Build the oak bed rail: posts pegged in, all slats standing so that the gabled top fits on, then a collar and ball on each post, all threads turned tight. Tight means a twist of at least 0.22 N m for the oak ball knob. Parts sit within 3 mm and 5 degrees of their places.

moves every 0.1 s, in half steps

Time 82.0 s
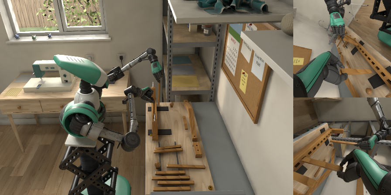C532 R502731614576565500501500600008t514530625i515561626m507544568r490542560l478540555e469738517 L514721670534594500500500600008t516471625i516440626m507456567r490459560l478460554e433720699

hold
hold
hold
hold
R500500500
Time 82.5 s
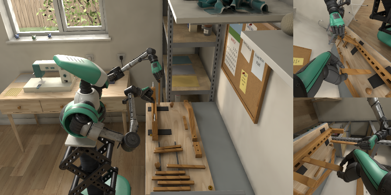C532 R502731614576565500501500600008t514529625i516561626m507544568r490542560l478540555e469738518 L514721670533594501500499600008t516471625i516440626m507456567r490459560l478460554e433720699

R501500502
R504502505500502500500
R506504508
R508506506500502500500
R508504506500504500500
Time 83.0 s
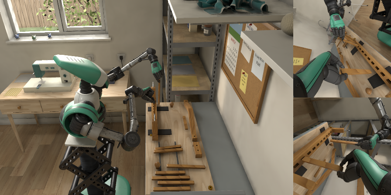C532 R504732615576565498502500600008t514529625i516561626m507544568r490542560l478540555e469738519 L514721670533594501499499600008t516471625i516440626m507456567r490459560l478460554e433720699

R507502505
R503500503
hold
R500500500
hold
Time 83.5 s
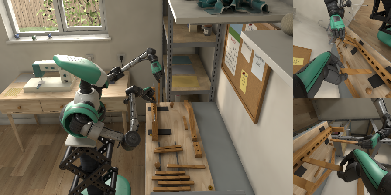C532 R505733616576565498503500600008t514529625i516561626m507544568r490542560l478540555e469738520 L514721670533594501499499600008t516471625i516440626m507456567r490459560l478460554e433720699

hold
hold
hold
hold
R497504500
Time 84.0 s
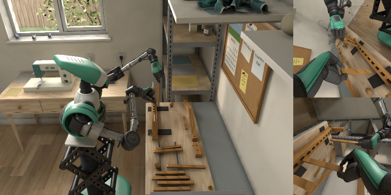C532 R505733616576565498503500600008t514529625i516561626m507544568r490542560l478540555e469738520 L514721670533594501499499600008t516471625i516440626m507456567r490459560l478460554e433720699

R497506500
R497508500500500497500
R497508500
R493508498500500497500
R492508497502500496500
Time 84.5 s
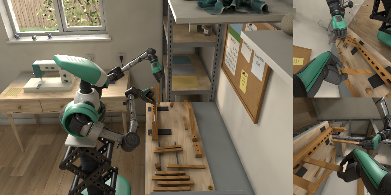C532 R504735616577563498503500600008t514529625i516561626m507544568r490542560l478540555e468740519 L514721670533594501499499600008t516471625i516440626m507456567r490459560l478460554e433720699

R492508497500500494500
R493506498500500494500
R494508500
R497510500
R499510498
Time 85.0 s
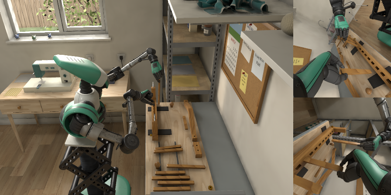C532 R503737615579561498503499600008t514529625i516561626m507544568r490542560l478540555e467742517 L514721670533594501499499600008t516471625i516440626m507456567r490459560l478460554e433720699

R499510498
R500510500
R500510500
R500512500
R499512498
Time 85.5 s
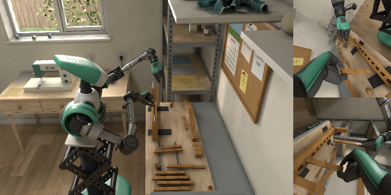C532 R503741615579561498503499600008t514529625i516561626m507544568r490542560l478540555e466743516 L514721670533594501499499600008t516471625i516440626m507456567r490459560l478460554e433720699

R499510498
R500508500
R500506500
hold
hold
hold
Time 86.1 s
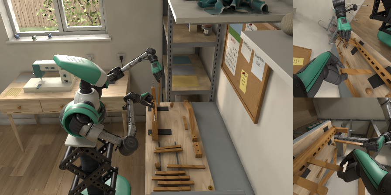C532 R502742615579561498503499600008t514530625i515561626m507544568r490542560l478540555e466744516 L513721670533594501499499600008t516471625i516440626m507456567r490459560l478460554e433720699

R498500501t501504499i501497499 L499500496
Rt500501500i500499500 L499500490
R497500500t500499500i500501500 L500500479
R496498498t500498500 L498500467e498498501
R493494498t500498500i500502500 L492502457
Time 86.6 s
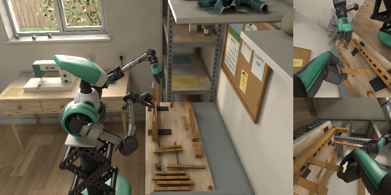C532 R502742615579561498503499600010t514528625i516562626m507544568r490542560l478540555e466744516 L513721664533594501499499600008t516471625i516440626m507456567r490459560l478460554e433720699

R487486498t500498500i499503500 L487502451
R477474491t500495500i499507500m500500501r500500501l500500501 L480504452
R470466483t501497500m500499503r500499503l500500502 L472506455
R466462479t501499500m500498504r500498503 L470506465
R468462478i500501500m499499504r500498503l500500502 L469506476
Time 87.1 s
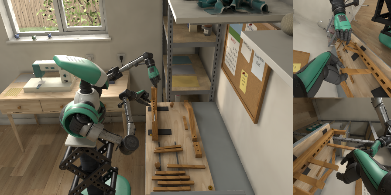C532 R495734612579561498503499600017t514524625i515569626m507543571r490540563l478540556e467743516 L507723653533594501499499600008t516471625i516440626m507456567r490459560l478460554e430721700

R476466481r500499503 L472504489
R484476485m499500502l500500502 L479504497
R491488492m500501502 L486502499
Rr500501501l501500501 L492502499
R500500500l501499501
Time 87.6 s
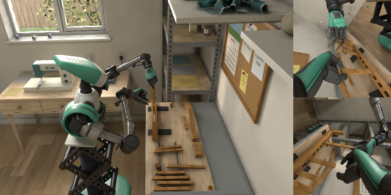C532 R492730609579561498503499600016t514525625i515569626m506544574r490540566l478540559e468741515 L503724652533594501499499600008t516471625i516440626m507456567r490459560l478460554e424719703

hold
hold
hold
hold
L502500499
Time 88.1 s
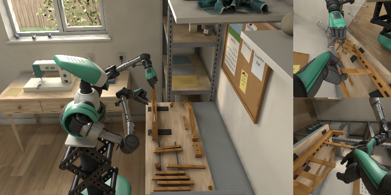C532 R492730609579561498503499600017t514525625i515569626m506544574r490540566l479539559e468741515 L503724652533594501499499600008t516471625i516440626m507456567r490459560l478460554e424719703

L503502497501502502500
L505504496
L506504498500502500500
L506504498
L503504497
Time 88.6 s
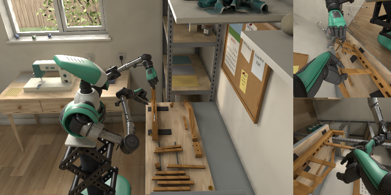C532 R492730609579561498503499600017t514525625i515569626m506544574r490540566l479539559e468741515 L504725651533594501501499600008t516471625i516440626m507456567r490459560l478460554e426720702

hold
hold
hold
hold
hold
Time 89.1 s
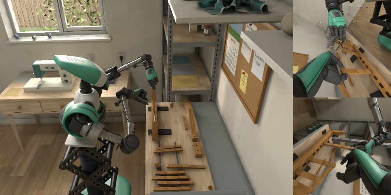C532 R492730609579561498503499600017t514525625i515569626m506544574r490540566l479539559e468741515 L504725651533594501501499600008t516471625i516440626m507456567r490459560l478460554e426720702

L500500500500502500500
L502502499
L502504499500504500500
L500506500
L498506501500502500500
